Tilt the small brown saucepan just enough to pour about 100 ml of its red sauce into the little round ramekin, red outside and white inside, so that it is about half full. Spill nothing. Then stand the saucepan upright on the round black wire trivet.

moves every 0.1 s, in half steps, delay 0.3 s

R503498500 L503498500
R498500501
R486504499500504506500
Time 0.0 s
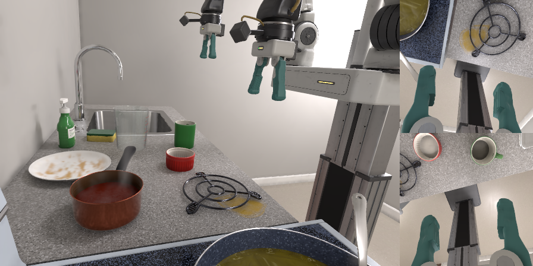C516 R507493464500600500469500595072e571402489 L534511374500600500469500595072e588407398

R462514495499512514500
R434522490496518527500
R408532484494524536500
R386536476488528544500
R370542464479532552500e433536483
R361542450467532557500e428544483
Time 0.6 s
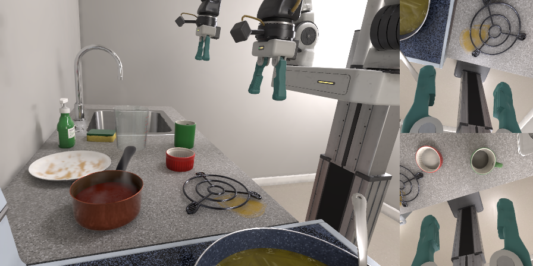C516 R500495463492600500475498597072e567403488 L534511374500600500469500595072e588407398

R359542433454530557500e422554479
R372538417442524555500e424562472
R390536402429516549500e427574470
R421536388417504539500e432582469
R451534387413496527500e437586469
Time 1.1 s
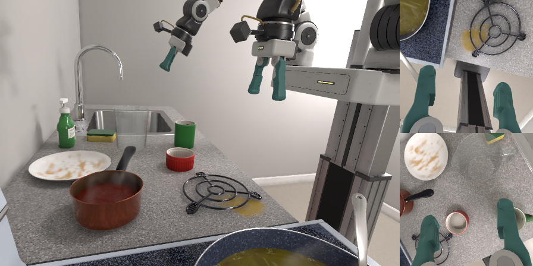C516 R469506454453588489498512599072e551412483 L534511374500600500469500595072e588407398

R487534385411486513500e444590471
R518534391412478501500e451592476
R542534404416470490500e461590478
R560528423425466482500e467584483
R567526440437466478500e477574488
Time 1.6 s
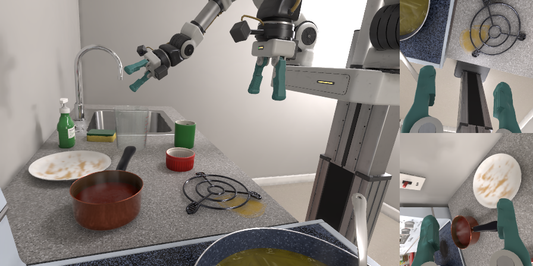C516 R451515429433551447494568573072e536430477 L534511374500600500469500595072e588407398

R566522457449470477500e484564487
R555516472462474480500e489550491
R541510484474482485500e494536492
R523504493486490493500
hold
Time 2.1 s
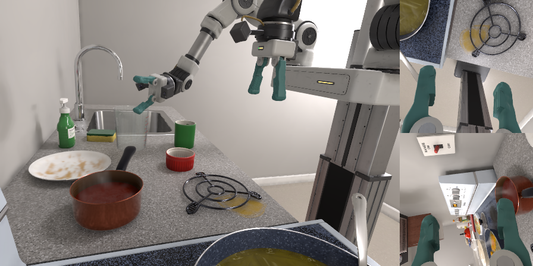C516 R462522411454518413494597523072e529448473 L534511374500600500469500595072e588407398

hold
hold
R503498500
hold
R506496500
hold
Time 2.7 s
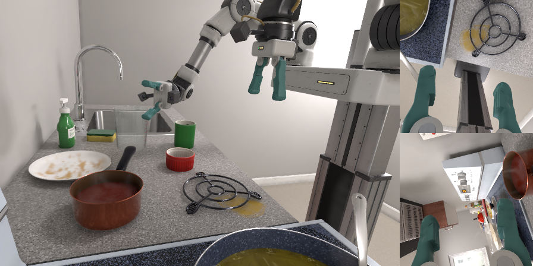C516 R468524408463510408499599511072e528453472 L534511374500600500469500595072e588407398

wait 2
R501498502 L501500502
R501506502e498512501 L501508502e497510500
R501522502e498528501 L501522502e497526500
R501540502e498546501 L503540503e497542500
R501554502e499558498 L501554502e495552497
R503558500e499560498 L501558502e492554496
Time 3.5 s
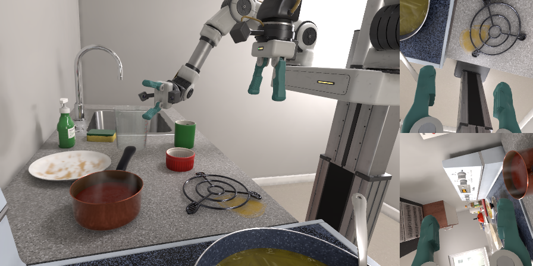C516 R468524408463510408499599511072e528453472 L534511374500600500469500595072e588407398

R503552500e499556498 L503552500e495552497
R503546500e500550500 L504546502e497550500
R503542503e500548500 L504542502e500548500
R503534503e501542502 L503536500e503546500
R501520502e501528502 L501522502e504534502
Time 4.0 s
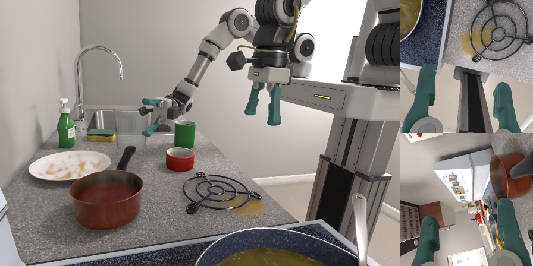C516 R468536408463510408499599511072e528465472 L533524374500600500469500595072e587418397

Re500512503
L501498502
hold
hold
hold
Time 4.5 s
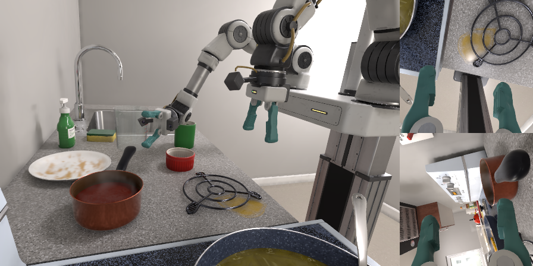C516 R468543408463510408499599511072e528472472 L534531374500600500469500595072e588427398

R501514502499500498491 L501496502
R500532500 L501494502
R497550500 L498492501500502503500
R492558496 L497490500500504503500
R481554490 L496486501501506502500
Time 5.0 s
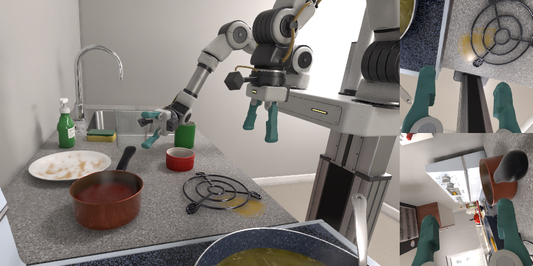C516 R468545408463509408500599510072e528473472 L534531374500600500469500595072e588427398

R468542480 L496484501500506500500
R457528477 L496482501500506500500
R455522475 L496482501500504503500
R466516482 L496482501500504503500
R480514488500500500460 L496482501500506503500
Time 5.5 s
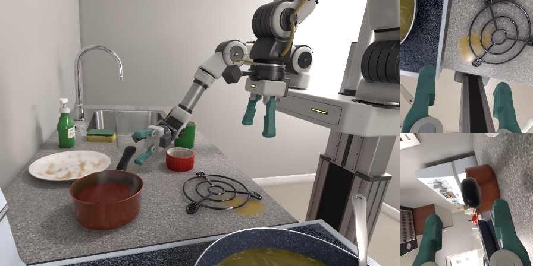C516 R463557405463509407500600510063e527488471 L532528374499600500472499596072e589426398

R489506496500500500460 L497482503501506502500
R497500500500500500460 L497482503501506502500
R501492502 L494482502501506502500
R503486500497500500460 L494482502498506501500
R501474502489500499472 L496482501498506501500
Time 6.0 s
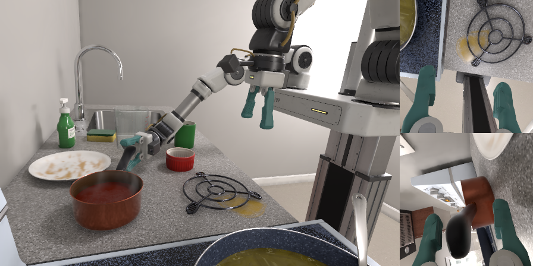C516 R456561402464509407500600510061e529502471 L531524374497600501476499597072e591425398

R501464502482500500500 L497482503
R503456503476500499500 L497482500500504503500
R503450503476500499500 L497482503500506503500
R504450502480500498500 L498482501
R503450500 L500484503501504502500
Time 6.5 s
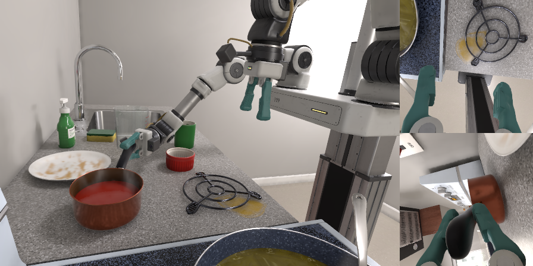C516 R456556402464502407500600503016e528500471 L529520374497600501481499598072e592425399

R504462502 L501488502501504502500
R503470500 L501492502
hold
R504490502490500501500
R504492502487500500500
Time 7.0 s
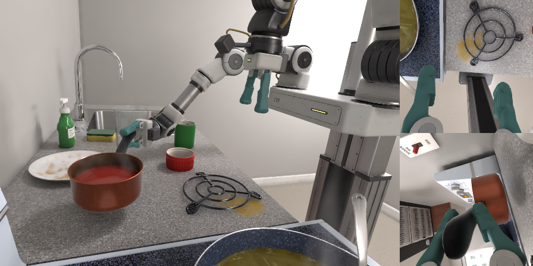C516 R456547402464496407501600496016e527494472 L528517374495600501485498599072e594424399

hold
hold
R504492502492500499500
hold
hold
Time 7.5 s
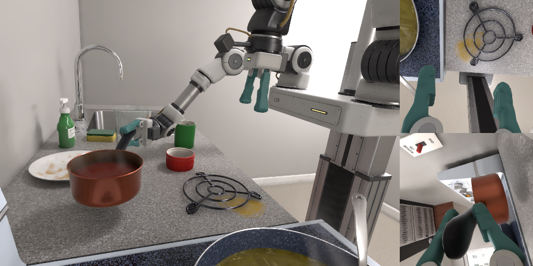C516 R456546402464494407501600493016e527494472 L528517374495600501485498599072e594424399

hold
R505492503 L505496503
hold
R505490503490500501500
L504498505
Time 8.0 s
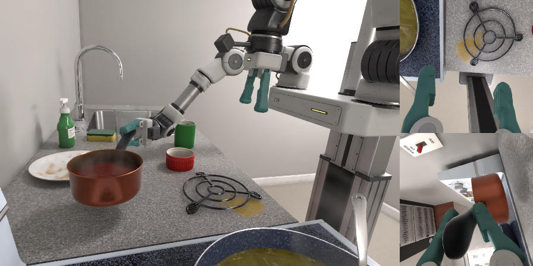C516 R456546402464494407501600493016e527494472 L528517374495600501485498599072e594424399

L503498503
hold
R504490505
R505482506
R510472515
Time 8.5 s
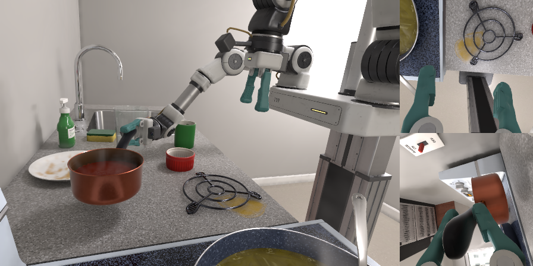C516 R456546402464493407501600492016e527494472 L528516374495600501485498599072e594424400

R516460525493502501500
R525454542
R531450555492504499500
R537450568492504499500
R541452576493504501500
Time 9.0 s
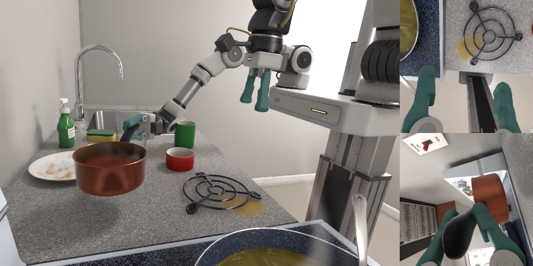C516 R458542405463493407501600492016e526488473 L528516374495600501485498599072e594424400

R546458585494504500500
R547466589493504501500
R549474592493506501500
R549480592e509462529
R549486592493506501500e508470528
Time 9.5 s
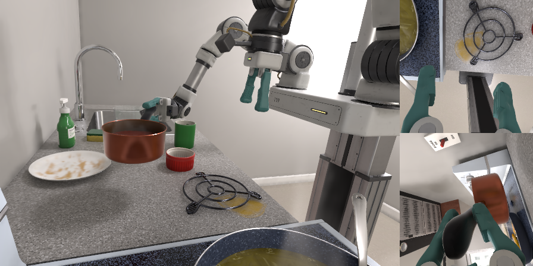C516 R467532423460494408501600493016e526469480 L528516374495600501485498599072e594424400

R549492592e506476532
R548498591494506500500e504482536
R548498591499504498500e506480535
R544496583503506497500e509474526
R542492574509504498500e515466524
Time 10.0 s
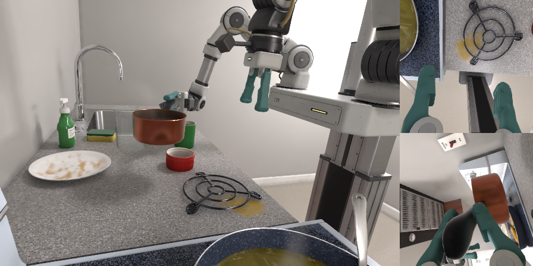C516 R478529444457494410501600493016e529459488 L528516374495600501485498599072e594424400

R540492566512504495500e517464517
R538492560513504494500e520462517
R536492558512506495500
R536494558510504497500
R534498555507504496500
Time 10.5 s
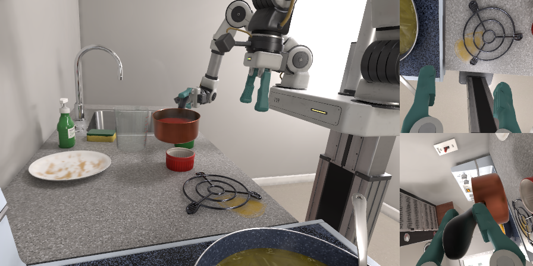C516 R488529463454507411505600505016e532452494 L528516374495600501485498599072e594424400

R531502552504504499500
R526504543500504500500
R520502530
R513502518
R506498508
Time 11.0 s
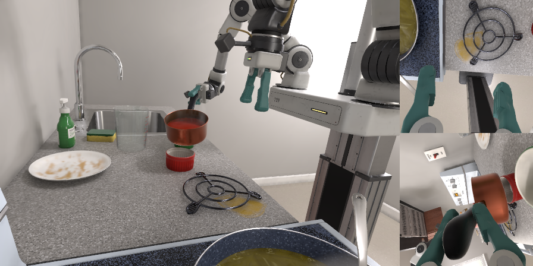C516 R495530476452519415508598518016e536445497 L528516375495600501485498599072e594424400

hold
hold
hold
hold
hold
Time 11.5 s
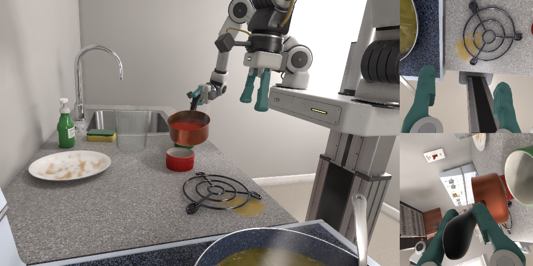C516 R497531479451520415508598518016e536446499 L528516375495600501485498599072e594424400

R503496497
hold
hold
hold
hold
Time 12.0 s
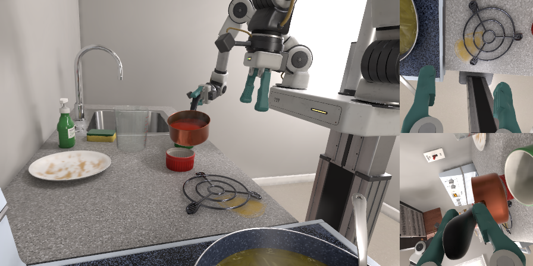C516 R497531479451520415508598518016e536446499 L528516375495600501485498599072e594424400

hold
hold
hold
hold
hold
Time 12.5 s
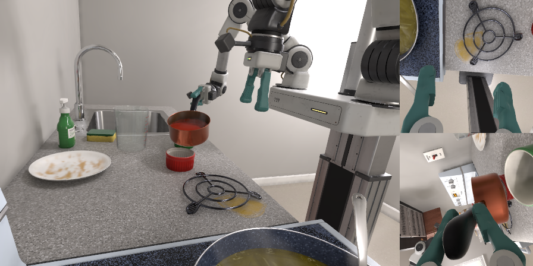C516 R497531479451520415508598518016e536446499 L528516375495600501485498599072e594424400

hold
R502492496496500501500
R502490493498500501500
R501486489502500499500
R500484487503500497500
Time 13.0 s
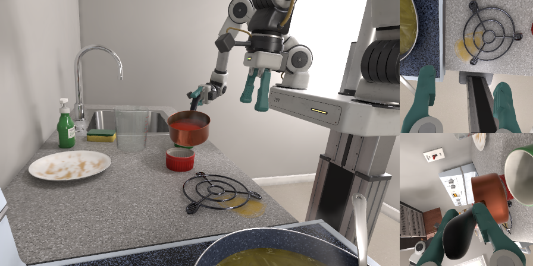C516 R497531479451520415508598518016e536446499 L528516375495600501485498599072e594424400

R500480484503498497500
R500478484503498497500
R500476487503500497500
R499476490506502498500
R501476492503500497500
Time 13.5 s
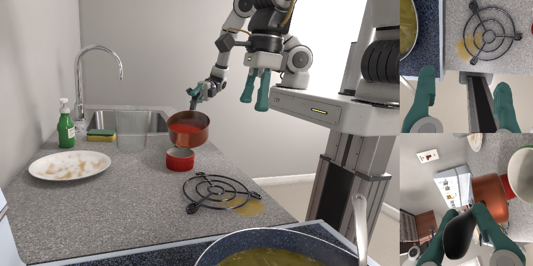C516 R496529476453528416510596526016e539442496 L528516374495600501485498599072e594424400

R501478492502500499500
R501480492499500498500
R500484494500500500500
R502486496499498498500
R502490496
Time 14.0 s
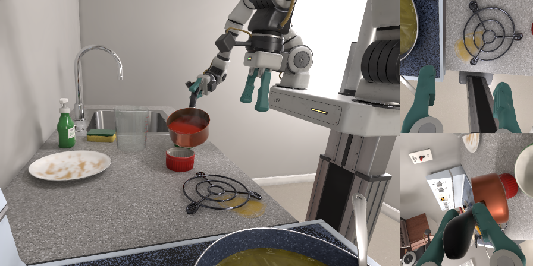C516 R495525474453536420513593534016e546435493 L528516374495600501485498599072e594424400

R503490497496500498500
R503492497
R503492497497500500500
R503492497
R503490497
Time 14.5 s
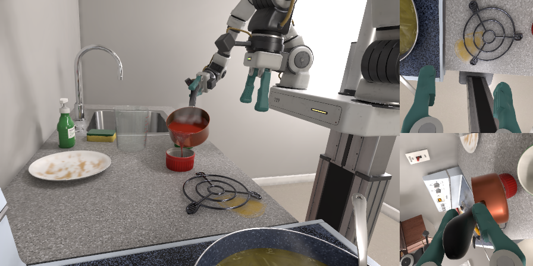C516 R495523473454540421514591538016e549433492 L528516374495600501485498599072e594424400

hold
R502492499496500501500
R503492500497500500500
R502492499
R503492497
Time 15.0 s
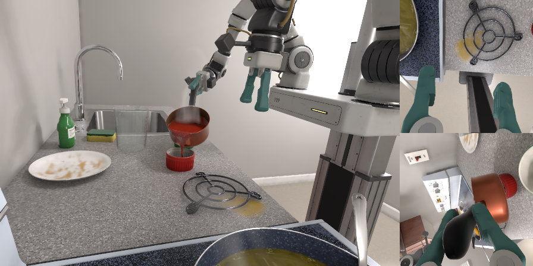C516 R495522473454541421514591539016e550432492 L528516374495600501485498599072e594424400

R503492497496500501500
R503492497
R503492497497500500500
R503492497
hold
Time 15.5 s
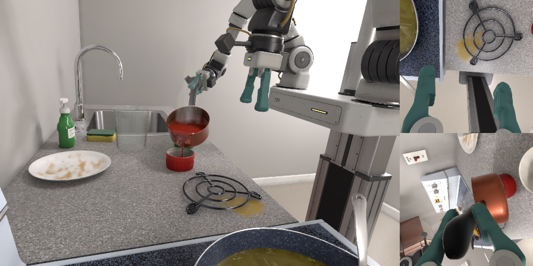C516 R495522472455543422515590541016e551431492 L528516374495600501485498599072e594424400

R503492500
hold
hold
hold
hold
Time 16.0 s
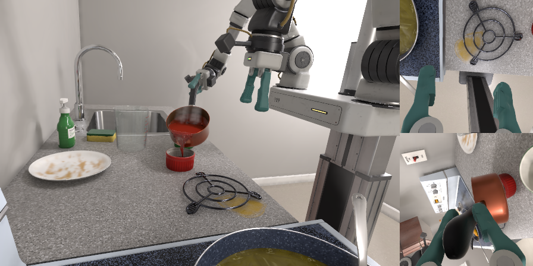C516 R495521472455543422515590541016e552431491 L528516374495600501485498599072e594424400

hold
hold
hold
hold
hold
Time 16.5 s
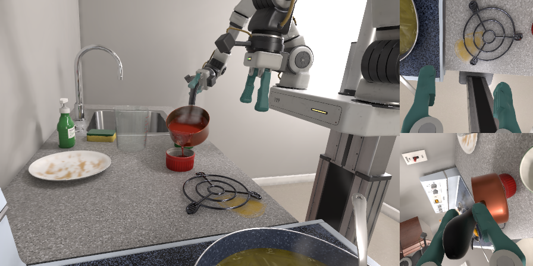C516 R495521472455543422515590541016e552431491 L528516374495600501485498599072e594424400

hold
hold
hold
hold
hold
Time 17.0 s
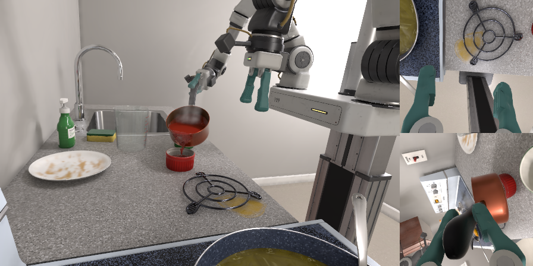C516 R495521472455543422515590541016e552431491 L528516374495600501485498599072e594424400

hold
hold
hold
hold
hold
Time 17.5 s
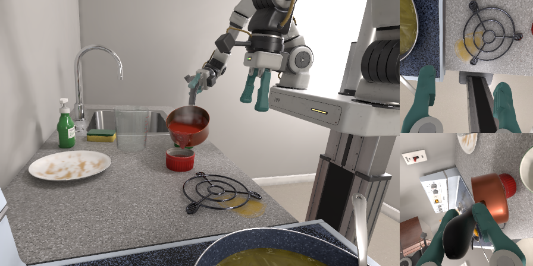C516 R495521472455543422515590541016e552431491 L528516374495600501485498599072e594424400

hold
hold
hold
hold
hold
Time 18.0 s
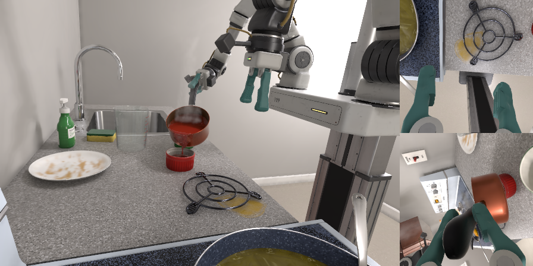C516 R495521472455543422515590541016e552431491 L528516374495600501485498599072e594424400

hold
hold
hold
hold
hold
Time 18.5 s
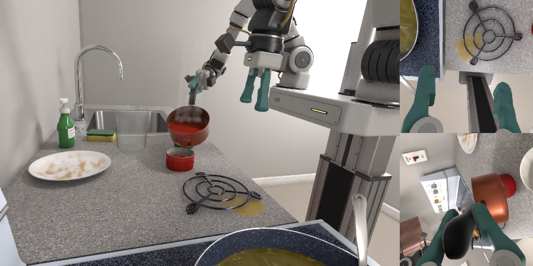C516 R495521472455543422515590541016e552431491 L528516374495600501485498599072e594424400

hold
hold
R504498502493500501500
R504502505490500501500
R505508509487500503500
